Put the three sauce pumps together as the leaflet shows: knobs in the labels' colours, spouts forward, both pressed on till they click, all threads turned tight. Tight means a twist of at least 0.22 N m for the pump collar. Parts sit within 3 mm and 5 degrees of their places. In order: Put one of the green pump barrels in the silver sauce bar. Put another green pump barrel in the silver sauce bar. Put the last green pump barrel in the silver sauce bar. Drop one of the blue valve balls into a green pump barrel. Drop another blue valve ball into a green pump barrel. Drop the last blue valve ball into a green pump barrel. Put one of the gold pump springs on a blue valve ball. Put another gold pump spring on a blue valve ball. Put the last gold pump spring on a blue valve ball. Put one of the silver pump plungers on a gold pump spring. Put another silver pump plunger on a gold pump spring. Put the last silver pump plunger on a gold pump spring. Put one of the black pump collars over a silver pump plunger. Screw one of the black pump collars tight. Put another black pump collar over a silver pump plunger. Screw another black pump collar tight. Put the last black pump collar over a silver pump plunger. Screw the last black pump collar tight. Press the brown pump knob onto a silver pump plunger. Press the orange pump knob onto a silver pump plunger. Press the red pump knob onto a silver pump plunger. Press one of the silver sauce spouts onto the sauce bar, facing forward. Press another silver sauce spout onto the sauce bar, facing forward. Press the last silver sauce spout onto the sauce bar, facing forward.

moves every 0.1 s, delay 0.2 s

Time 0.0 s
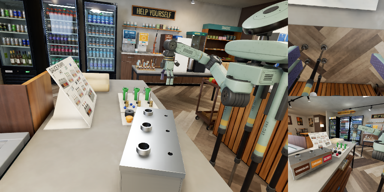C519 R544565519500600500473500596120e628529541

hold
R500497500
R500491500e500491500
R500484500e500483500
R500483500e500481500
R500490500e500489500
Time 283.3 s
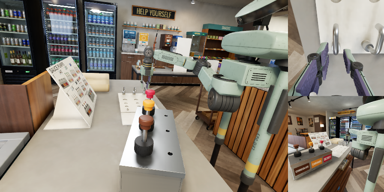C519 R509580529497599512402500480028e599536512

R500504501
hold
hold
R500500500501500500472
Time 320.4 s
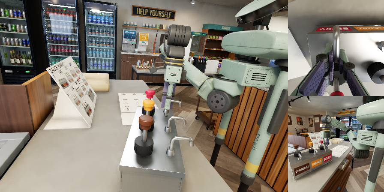C519 R529554390497600495492495400007e539517480

R500501498
R502501499
hold
R502501501
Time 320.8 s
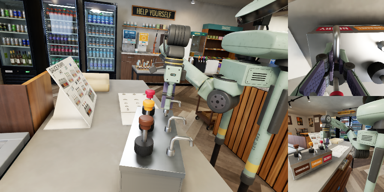C519 R529554390497600496492495400007e539517480

R501500502
R500500502e503498502
R499500502
R498500501
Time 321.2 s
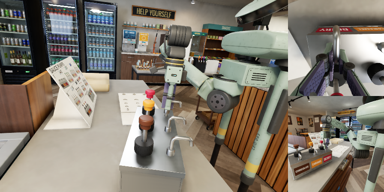C519 R530554390497600495492495400007e540517480

R497500500
hold
R498500499
R499500499
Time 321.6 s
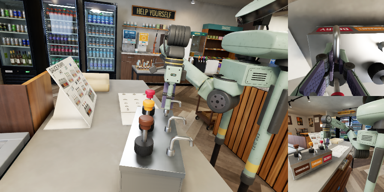C519 R529554391498600495492495400007e540517480

R500501499
hold
R500502500
hold
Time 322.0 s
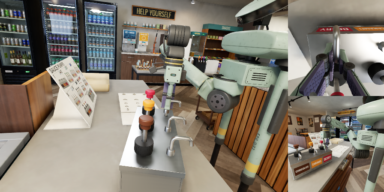C519 R529555390497600495492495400007e540517480

hold
hold
R499505500
R499510500
R499512500
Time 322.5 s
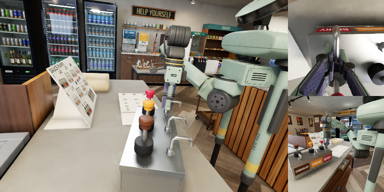C519 R529555390497600495492495400007e540517480

R499511500
R499512500e500503502
R499515501e502505505
R499516501
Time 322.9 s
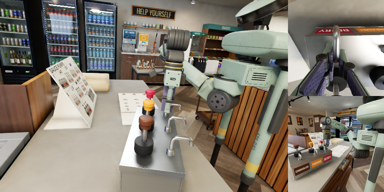C519 R529558390498600496491496400007e539518480

hold
hold
R499510501
R499505501
R499501501
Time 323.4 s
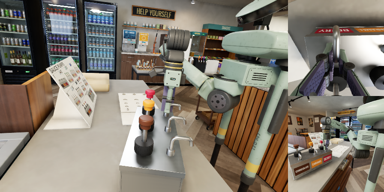C519 R529558390498600496491496400007e539518480

R499498501
hold
R499497501
hold
hold
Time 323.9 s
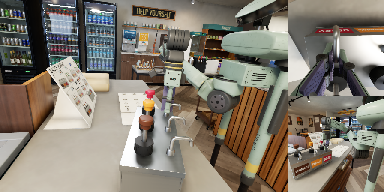C519 R529558390498600496491496400007e539518480

R499497501499499501519
hold
hold
hold
hold
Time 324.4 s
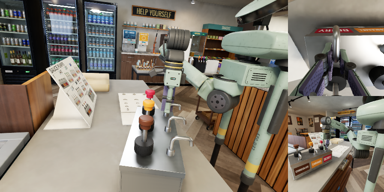C519 R529557390497600495492495400019e539518480

hold
hold
hold
R501488502
R501476504e506490499
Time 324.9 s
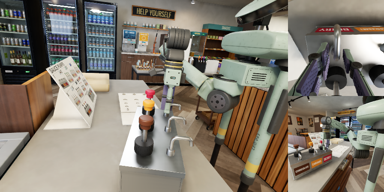C519 R529557390497600495492495400026e539518481

R501467507e509487500
R502468512500500500540e510490503
R503477522500500500540e512500512
R505488532500500500540e516509521
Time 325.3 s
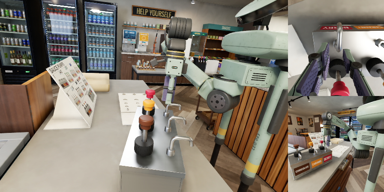C519 R530545393497600495492495400027e542514481

R505496542501500500537e519518528
R506498549e532516534
R507499550e544510535
R508499548e551504532
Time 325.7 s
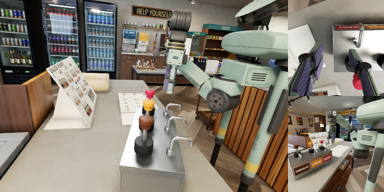C519 R532542410497600495492495400058e552520492

R506500538e541504523
R504500528e532502515
R501500514e517500507
hold
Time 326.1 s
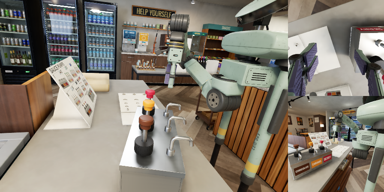C519 R535541426497600495492495400070e570522502

R500500500
hold
hold
hold
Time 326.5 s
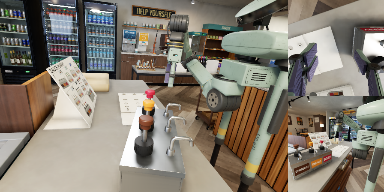C519 R535541427497600496492495400070e571522503

hold
hold
hold
hold
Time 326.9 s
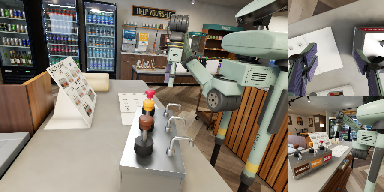C519 R535541427497600496492496400070e571522503

hold
hold
hold
hold
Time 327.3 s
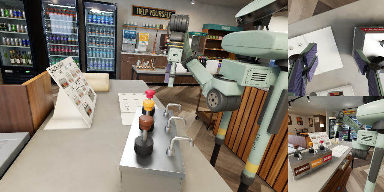C519 R535541427497600496492496400070e571522503

done
